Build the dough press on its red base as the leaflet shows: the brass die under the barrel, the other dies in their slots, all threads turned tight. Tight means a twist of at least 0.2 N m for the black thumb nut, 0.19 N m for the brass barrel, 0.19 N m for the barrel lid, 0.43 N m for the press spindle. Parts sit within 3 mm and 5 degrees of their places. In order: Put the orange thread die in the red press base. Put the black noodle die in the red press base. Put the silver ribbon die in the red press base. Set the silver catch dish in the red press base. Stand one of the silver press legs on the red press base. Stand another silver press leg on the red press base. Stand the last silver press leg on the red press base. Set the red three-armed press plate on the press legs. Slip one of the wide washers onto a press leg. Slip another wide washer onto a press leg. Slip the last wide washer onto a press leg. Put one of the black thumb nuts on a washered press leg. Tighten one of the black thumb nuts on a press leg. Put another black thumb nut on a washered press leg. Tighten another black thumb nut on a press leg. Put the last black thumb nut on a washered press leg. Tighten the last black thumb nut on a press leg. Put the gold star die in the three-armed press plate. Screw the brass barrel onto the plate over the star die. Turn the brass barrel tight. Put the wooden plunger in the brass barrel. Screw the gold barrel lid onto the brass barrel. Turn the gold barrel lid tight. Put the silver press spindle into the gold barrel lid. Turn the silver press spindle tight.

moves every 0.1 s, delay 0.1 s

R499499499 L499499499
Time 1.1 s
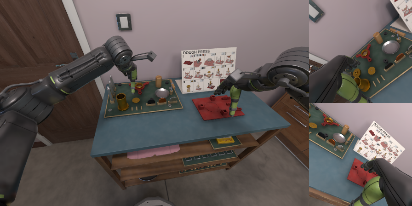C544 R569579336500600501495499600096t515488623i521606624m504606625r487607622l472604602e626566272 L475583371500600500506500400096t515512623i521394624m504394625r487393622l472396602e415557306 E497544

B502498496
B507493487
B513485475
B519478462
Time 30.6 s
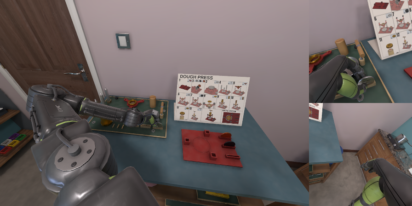C538 R625581236501600500578499563096t515488623i521606624m504606625r487607622l472604602e608568153 L503631371546589505492510401011t515468624i524443625m507440625r490460566l479461560e412559330 E551538

Li500505500m500505500
Lt500496500i500505500m500505500
Lt500496500m500505500
Lt499500500i500501500m499500500
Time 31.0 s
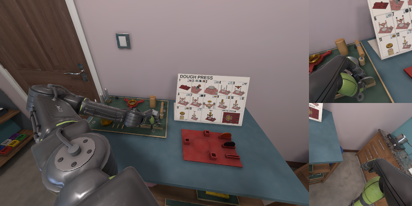C538 R625581236501600500578499563096t515488623i521606624m504606625r487607622l472604602e608568153 L503631371546589505492510401002t515464624i524447626m507446625r490460566l479461560e412559330 E551538

Lt501491497i499505498m499503498r500500499l500499499
Lt502481492i497510495m499507495r500500497l501500497
Lt503475489i497512494m499511494
L500497500t503477490r500500497l501500497
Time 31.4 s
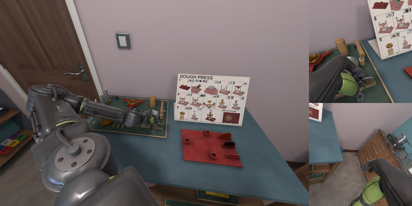C538 R625581236501600500578499563096t515488623i521606624m504606625r487607622l472604602e608568153 L503631370546589505492510401000t515462624i524448625m506447625r490460565l479461559e412559330 E551538

L501488499i497513495r500500497l501500497
L503478497
L514476492r500500497l500500498
L527478485
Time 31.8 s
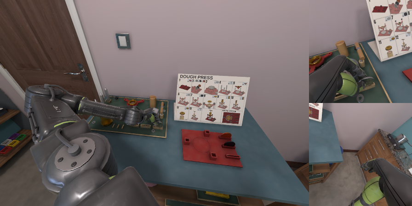C538 R625581236501600500578499563096t515488623i521606624m504606625r487607622l472604602e608568153 L504627370546589505492510401000t515462624i525449625m505448624r491460561l480461555e410558329 E551538

L538482481t503477490r499499497l500500498
L543485478
L546487476
L546490476i495513494r500499499l500499499
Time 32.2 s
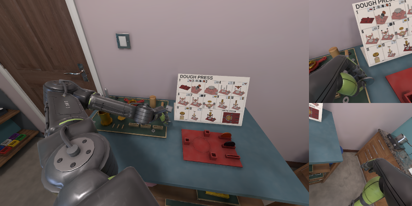C538 R626581236501600500578499563096t515488623i521606624m504606625r487607622l472604602e608568153 L519619362546589505492510401000t515462624i525449625m505448624r490459558l479461553e421558339 E551538

L545491476e559496530
L544492475e562494525
L545493476r500499499l500499499e564495519
L545494476e564497512
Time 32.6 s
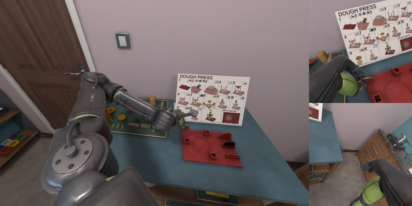C538 R625581236501600500578499563096t515488623i521606624m504606625r487607622l472604602e608568153 L539615352546589505492510401000t514462624i523449626m504448624r490459557l479460552e446557352 E551538

L545495475e563499507
L545496475e561500501
L545498475e560500496
L544499475e557502491
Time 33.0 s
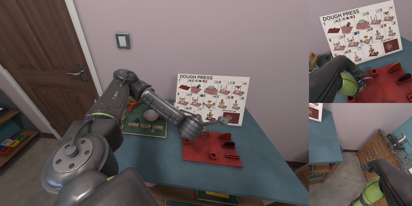C538 R625581236501600500578499563096t515488623i521606624m504606625r487607622l472604602e607568153 L559614341546589505492510401000t514462624i523449626m504448624r490458556l478459551e474556355 E551538

L544501476e554503487
L544504476e552506483
Re500498499 L542511477e547510480
L537517479e539514481
